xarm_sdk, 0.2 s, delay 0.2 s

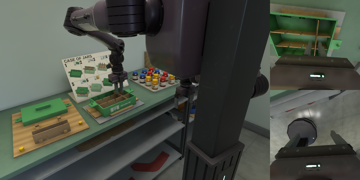R 286 -246 804, 0 0 -100, 0 -100 0, 110. L 508 89 888, 1 0 -100, 18 -98 0, 22. Base. Camera -378 443 1349, 80 -42 -43, -48 -88 -4
right.set_servo_cartesian([285.7, -245.8, 804.0, 180.0, 0.1, 0.0])
right.set_gripper_position(850)
left.set_servo_cartesian([507.7, 88.6, 888.5, -180.0, -0.3, 10.5])
left.set_gripper_position(169)
base.move(0.0, 0.0, 0.0)

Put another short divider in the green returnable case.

right.set_servo_cartesian([285.4, -245.3, 804.3, 179.9, 0.1, 0.0])
left.set_servo_cartesian([496.3, 134.0, 926.8, -179.8, -0.4, 19.7])
left.set_gripper_position(192)
